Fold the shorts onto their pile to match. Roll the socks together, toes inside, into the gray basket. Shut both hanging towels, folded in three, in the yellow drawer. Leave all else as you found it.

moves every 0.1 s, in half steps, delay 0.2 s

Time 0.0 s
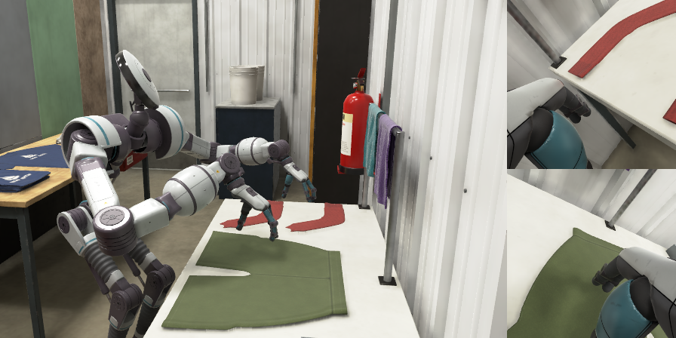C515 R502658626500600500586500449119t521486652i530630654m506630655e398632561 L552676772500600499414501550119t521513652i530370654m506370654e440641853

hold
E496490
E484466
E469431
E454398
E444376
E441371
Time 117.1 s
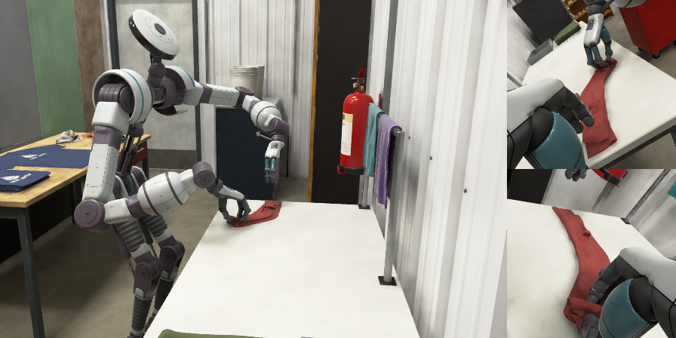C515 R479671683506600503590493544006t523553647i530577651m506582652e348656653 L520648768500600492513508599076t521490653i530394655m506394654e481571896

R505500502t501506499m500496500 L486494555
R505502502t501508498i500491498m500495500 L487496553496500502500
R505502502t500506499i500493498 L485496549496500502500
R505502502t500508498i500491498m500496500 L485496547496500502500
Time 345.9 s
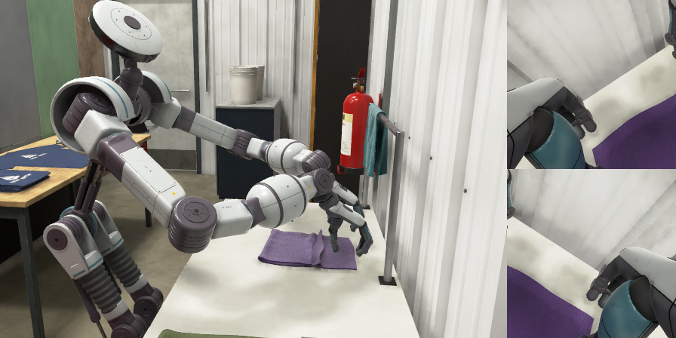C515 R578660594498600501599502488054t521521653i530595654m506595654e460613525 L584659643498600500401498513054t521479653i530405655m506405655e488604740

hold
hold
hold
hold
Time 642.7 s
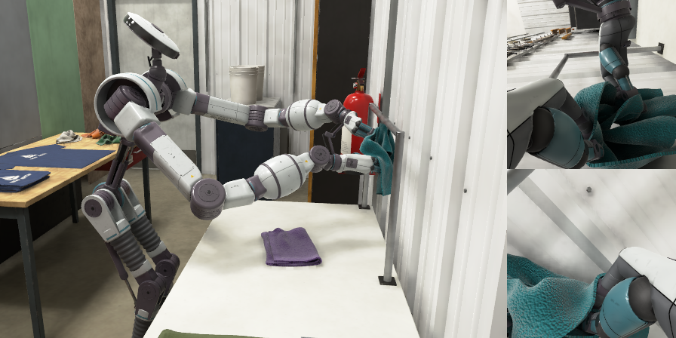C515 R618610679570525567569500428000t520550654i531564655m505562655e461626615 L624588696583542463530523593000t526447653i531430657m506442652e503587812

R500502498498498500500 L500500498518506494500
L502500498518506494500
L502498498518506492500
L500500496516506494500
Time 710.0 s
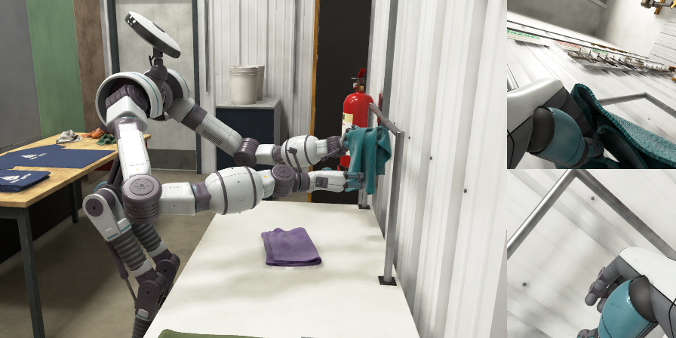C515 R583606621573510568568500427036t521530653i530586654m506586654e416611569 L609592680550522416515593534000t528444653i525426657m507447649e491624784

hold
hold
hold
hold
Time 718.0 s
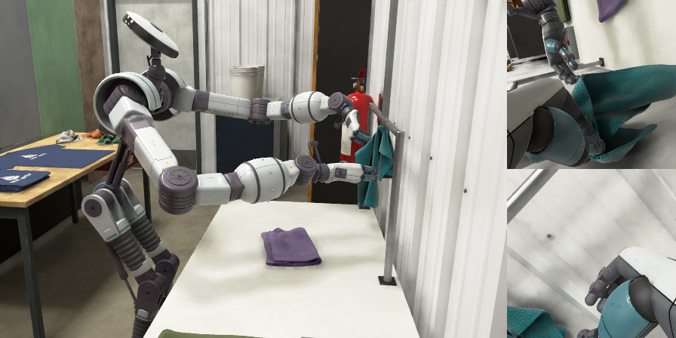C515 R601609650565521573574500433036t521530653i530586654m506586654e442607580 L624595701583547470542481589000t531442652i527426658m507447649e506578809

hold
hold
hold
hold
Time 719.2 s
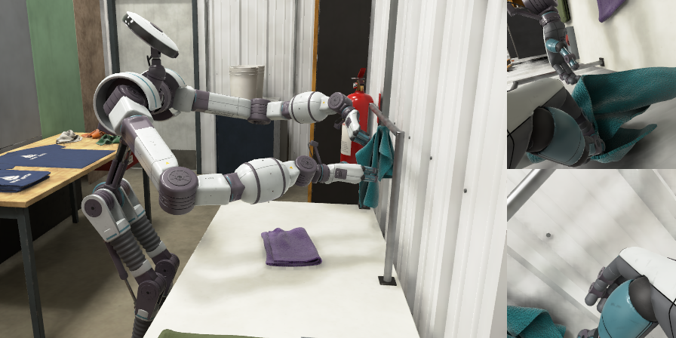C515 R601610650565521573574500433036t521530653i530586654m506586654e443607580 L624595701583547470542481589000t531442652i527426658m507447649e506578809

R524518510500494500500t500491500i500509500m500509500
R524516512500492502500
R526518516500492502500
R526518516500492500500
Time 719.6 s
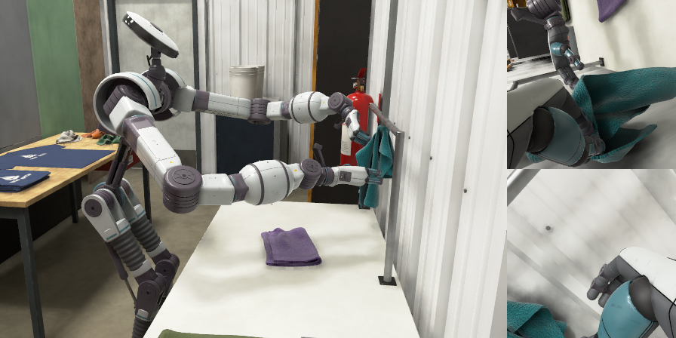C515 R604612652563520575577500436057t521519653i530597654m506597654e445607582 L624595701583547470542481589000t531442652i527426658m507447649e506578809

R528520518500492500500
R530518520500492500500
R530518524500490502500
R528520526500488502500
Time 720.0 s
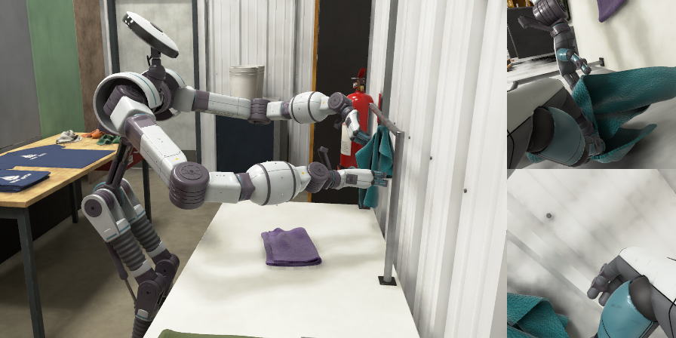C515 R609615655558520579581500441062t521517653i530599654m506599654e450604584 L624595701583547470542481589000t531442652i527426658m507447649e506578809

R530514526500488500500
R528516532498490500500
R526514534498492500500
R526512534500494502500
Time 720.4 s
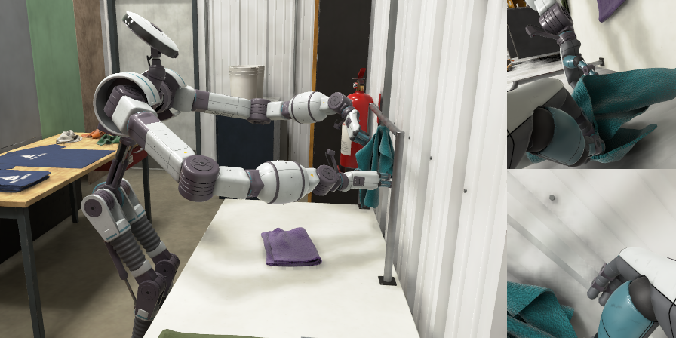C515 R614618661551520584585500448062t521517653i530599654m506600654e457599588 L624595701583547470542481589000t531442652i527426658m507447649e506578809

R526512536500494502500
R524510538500494502500
R520510538500494500500
R516506534
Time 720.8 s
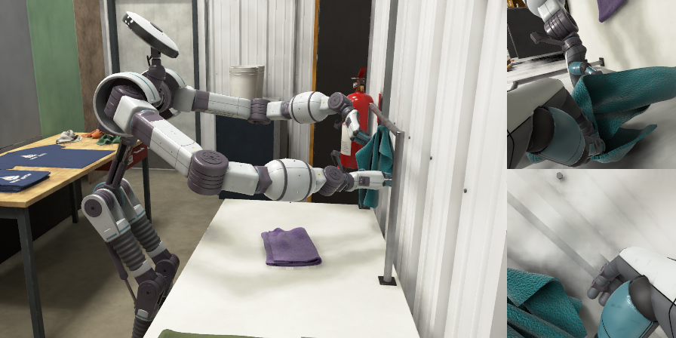C515 R619620668547520586588500452062t521517653i530599654m506600654e464596593 L624595701583547470542481589000t531442652i527426658m507447649e506578809

R516508536500496500500
R518506536
R518506534m501503500 L506526506
R516506530
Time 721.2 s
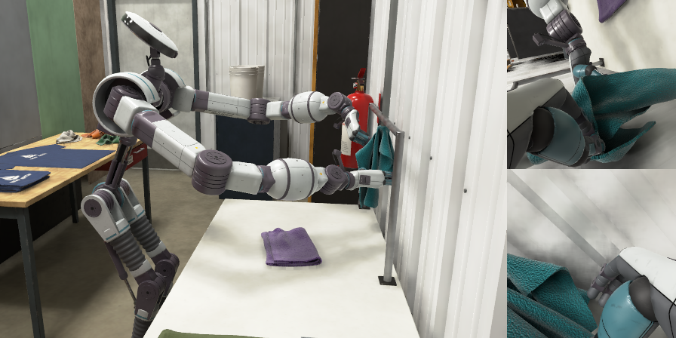C515 R620620675546520586588500453061t521517653i530599654m505597654e467597597 L624595701583547470542481589000t531442652i527426658m507447649e506578808

R510504526
R506502522
R504502522m499499500
R504506514
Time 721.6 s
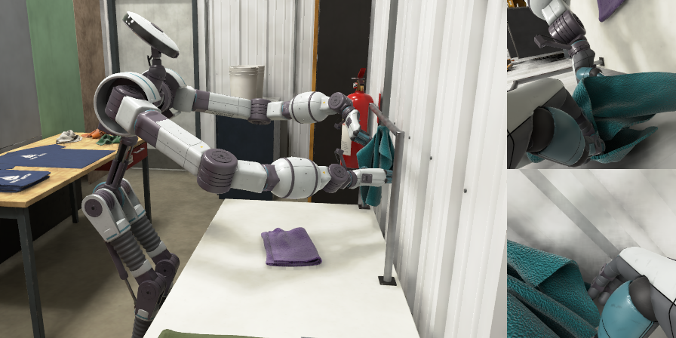C515 R623620681545520587589500454063t521517653i530599654m506600654e471597601 L624595701583547470542481589000t531442652i527426658m507447649e506578809

R504506506
hold
hold
hold
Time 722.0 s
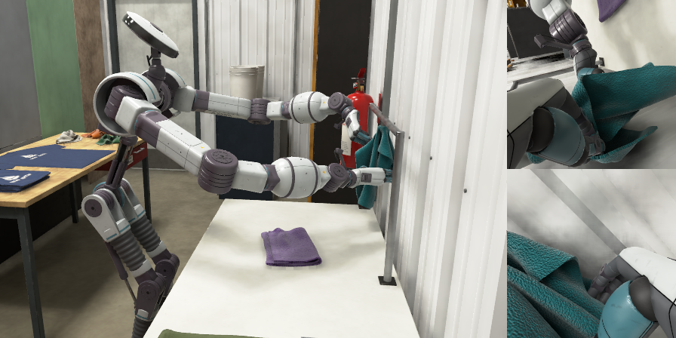C515 R623621683544520587589500455062t521517653i530599654m505599654e471598603 L624595701583547470542481589000t531442652i527426658m507447649e506578809

hold
R504502500
R504500500
hold
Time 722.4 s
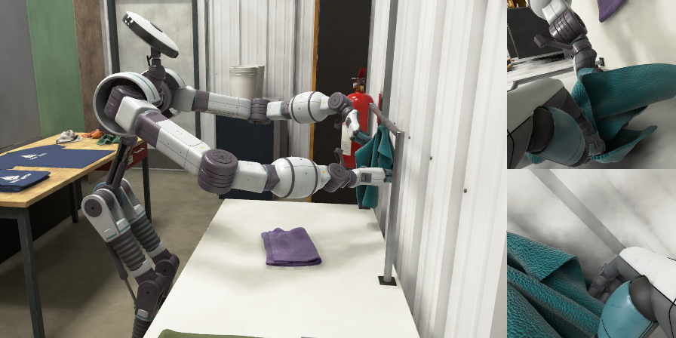C515 R622621683544520587589500455062t521517653i530599654m505599654e471598603 L624595701583547470542481589000t531442652i527426658m507447649e506578809

hold
hold
hold
hold
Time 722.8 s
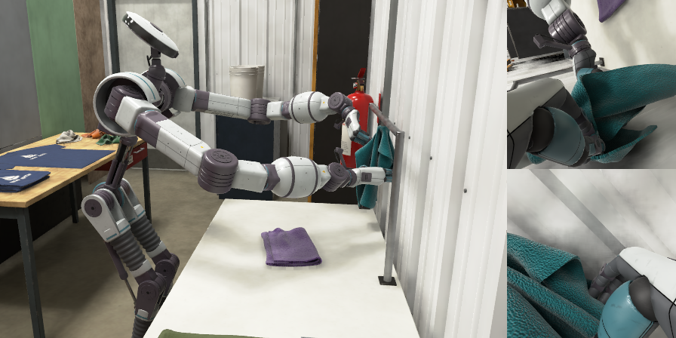C515 R622620683544520587589500455062t521517653i530599654m505599654e471597603 L624595701583547470542481589000t531442652i527426658m507447649e506578809

hold
hold
hold
hold
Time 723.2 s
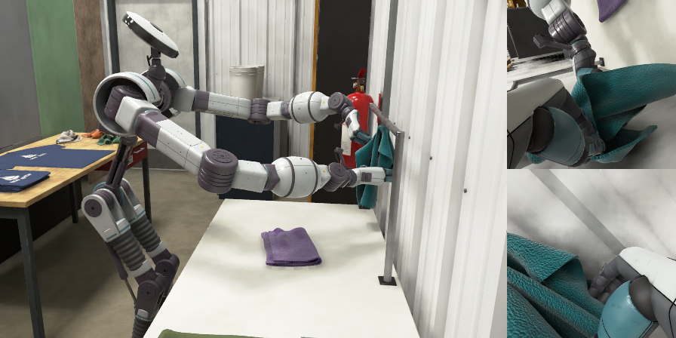C515 R622620683544520587589500455062t521517653i530599654m505599654e471597603 L624595701583547470542481589000t531442652i527426658m507447649e506578809

hold
hold
hold
hold
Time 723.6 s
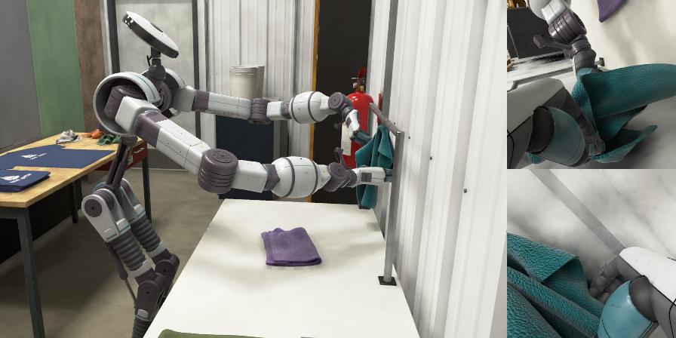C515 R622620683544520587589500455062t521517653i530599654m505599654e471597603 L624595701583547470542481589000t531442652i527426658m507447649e506578809

hold
hold
hold
hold
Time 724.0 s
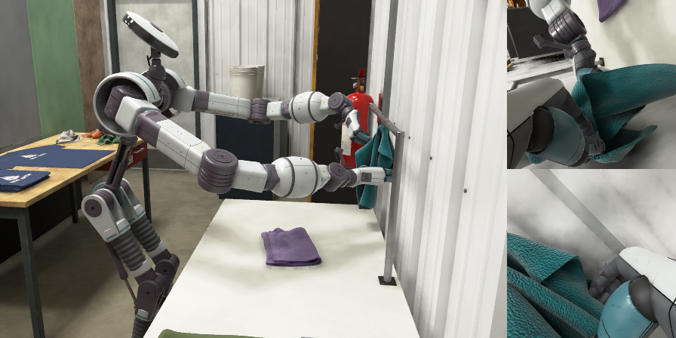C515 R622620683544520587589500455062t521517653i530599654m505599654e471597603 L624595701583547470542481589000t531442652i527426658m507447649e506578809

hold
hold
hold
hold
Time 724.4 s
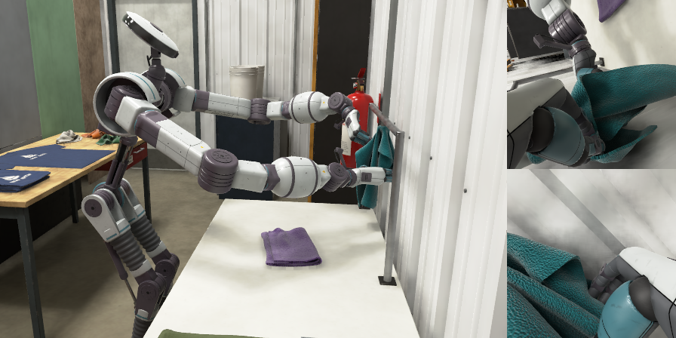C515 R622620683544520587589500455062t521517653i530599654m505599654e471597603 L624595701583547470542481589000t531442652i527426658m507447649e506578809

hold
hold
hold
hold
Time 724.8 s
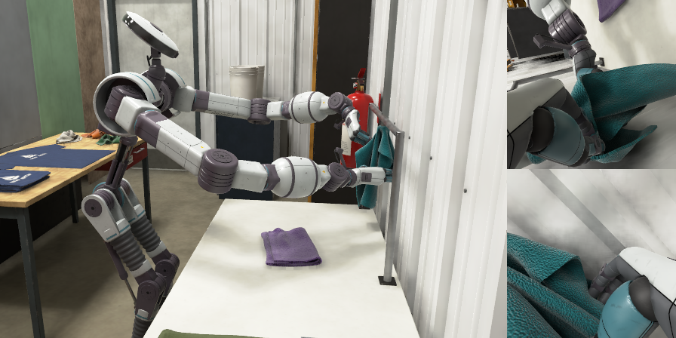C515 R622620683544520587589500455062t521517653i530599654m505599654e471597603 L624595701583547470542481589000t531442652i527426658m507447649e506578809

hold
R502504506t501503500i500497500m500498500
R502504512t501506500
Rt501518498i500489499m501494499
Rt502530494i499481497m501490498
R502504500t502532492i499479496m500487498
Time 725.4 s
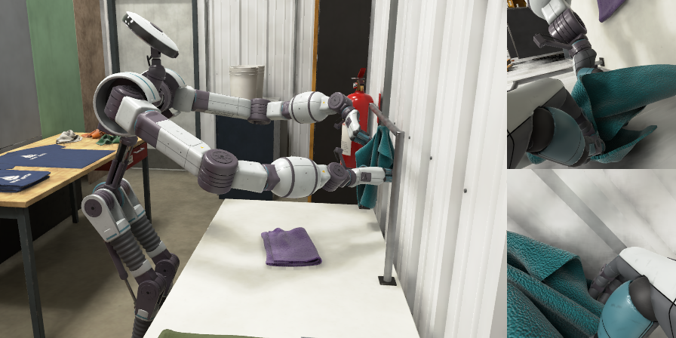C515 R622620684544520587589500455058t521519653i530597654m505598654e471598603 L624595701583547470542481589000t531442652i527426658m507447649e506578809

Rt502524493i500483496m500488498
Rt501514495i500488497m500489498
Rt501512497i500488498m500491499
Rt501512496i500487497m500493499
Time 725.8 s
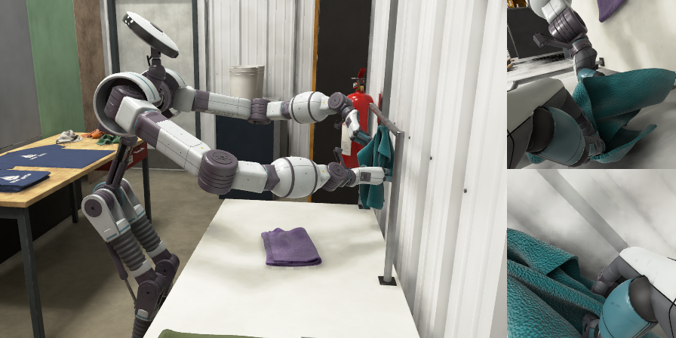C515 R622620684544520587589500455010t523551647i529577651m506584652e471598603 L624595701583547470542481589000t531442652i527426658m507447649e506578809

Rt501515495i500485496m500493499
Rt501516494i500483495m500492499
Rt501517493
R502502496498504502500t501518493i500482494m501492498
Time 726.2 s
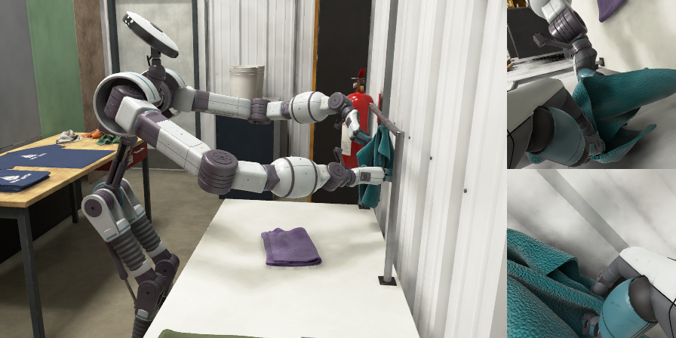C515 R622620684544520587589500455005t524551648i530576653m506577652e471598603 L624595701583547470542481589000t531442652i527426658m507447649e506578809

R500502490494510504500t501520492i499481493m501492497
R498500482492516506500m500492497e486512490
R496500478492520506500i499480493m500492497e484516490
R496500476490522506500t501520492e484518492
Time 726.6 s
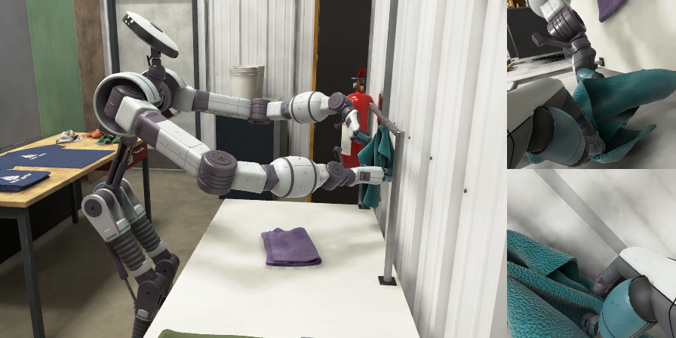C515 R622620683547522586588500452004t524551649i530576654m506575653e470599602 L624595701583547470542481589000t531442652i527426658m507447649e506578809

R496502478490524508500m501491497e486518494
R498498480490520506500t502521491i501479492
R500502484492516506500t502521491
R502502488496510504500i500478492m500490496
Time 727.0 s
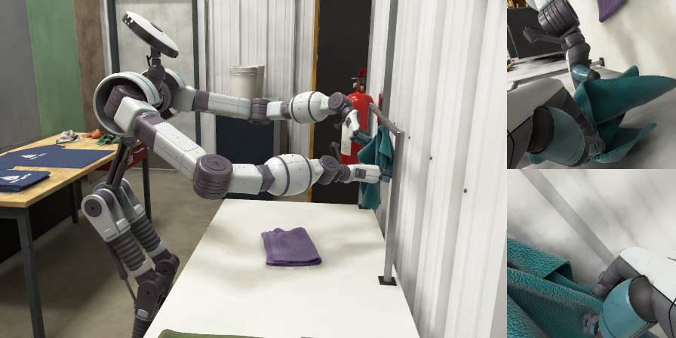C515 R621619678558530576580500439004t523551649i528576654m506574653e467602600 L624595701583547470542481589000t531442652i527426658m507447649e506578809

Rt501522491
hold
hold
Rt501523490i500477491
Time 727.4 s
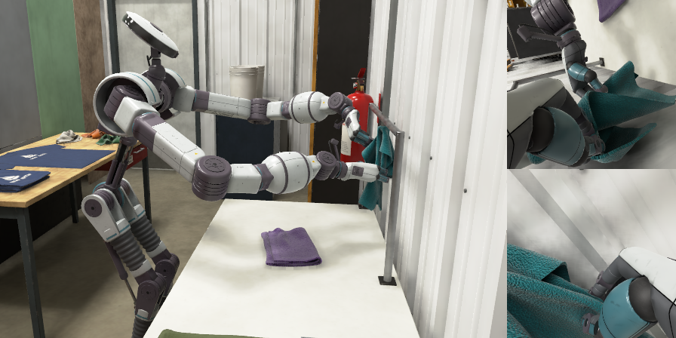C515 R620619675563534570575500433003t524551650i529575655m506574654e466603600 L624595701583547470542481589000t531442652i527426658m507447649e506578809

Rm501490495
hold
hold
hold
